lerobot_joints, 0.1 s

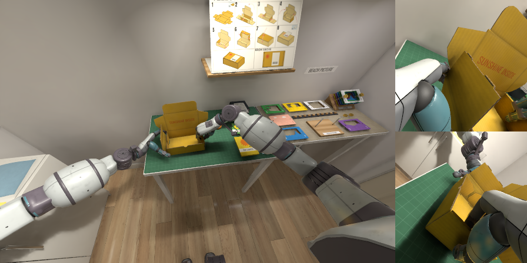R joints 49 39 -40 99 80 -64 -65, 664 -113 49, 24 12 -96, -4 99 12, 2, tips 21 41 153, 25 70 153, 9 57 77. L joints 52 53 -69 100 133 -3 -4, 657 88 49, 2 -92 -40, -100 -2 0, 119, tips 20 30 142, 29 -149 141, 5 -147 144. Torso joints 516. Base. Head -9 49. Camera 167 -12 686, 65 -10 -75, -15 -99 0
{"right_j1.pos": 49.3, "right_j2.pos": 39.2, "right_j3.pos": -40.3, "right_j4.pos": 98.7, "right_j5.pos": 80.0, "right_j6.pos": -64.2, "right_j7.pos": -64.7, "right_grip.pos": 1, "right_thumb_x.pos": 21.0, "right_thumb_y.pos": 41.2, "right_thumb_z.pos": 152.7, "right_index_x.pos": 24.8, "right_index_y.pos": 69.8, "right_index_z.pos": 153.1, "right_middle_x.pos": 9.0, "right_middle_y.pos": 56.8, "right_middle_z.pos": 77.3, "left_j1.pos": 52.5, "left_j2.pos": 53.5, "left_j3.pos": -68.6, "left_j4.pos": 100.3, "left_j5.pos": 132.9, "left_j6.pos": -2.6, "left_j7.pos": -4.2, "left_grip.pos": 100, "left_thumb_x.pos": 20.4, "left_thumb_y.pos": 30.1, "left_thumb_z.pos": 141.6, "left_index_x.pos": 29.4, "left_index_y.pos": -149.2, "left_index_z.pos": 140.7, "left_middle_x.pos": 5.4, "left_middle_y.pos": -146.6, "left_middle_z.pos": 143.9, "t1.pos": 516.0, "forward.pos": 0.0, "left.pos": 0.0, "turn_left.pos": 0.0, "pan.pos": -8.6, "tilt.pos": 48.8}

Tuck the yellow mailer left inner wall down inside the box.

{"right_j1.pos": 49.5, "right_j2.pos": 39.4, "right_j3.pos": -40.2, "right_j4.pos": 99.3, "right_j5.pos": 80.2, "right_j6.pos": -64.6, "right_j7.pos": -64.1, "right_grip.pos": 0, "right_thumb_x.pos": 21.1, "right_thumb_y.pos": 42.4, "right_thumb_z.pos": 152.4, "right_index_x.pos": 24.9, "right_index_y.pos": 69.1, "right_index_z.pos": 152.8, "right_middle_x.pos": 9.0, "right_middle_y.pos": 56.4, "right_middle_z.pos": 78.2, "left_j1.pos": 52.2, "left_j2.pos": 53.3, "left_j3.pos": -68.6, "left_j4.pos": 100.1, "left_j5.pos": 132.9, "left_j6.pos": -2.7, "left_j7.pos": -4.3, "left_grip.pos": 100, "left_thumb_x.pos": 20.8, "left_thumb_y.pos": 30.9, "left_thumb_z.pos": 141.2, "left_index_x.pos": 29.5, "left_index_y.pos": -146.8, "left_index_z.pos": 142.2, "left_middle_x.pos": 5.3, "left_middle_y.pos": -146.6, "left_middle_z.pos": 143.5, "t1.pos": 516.3, "forward.pos": 0.0, "left.pos": 0.1, "turn_left.pos": 0.0, "pan.pos": -8.6, "tilt.pos": 48.8}
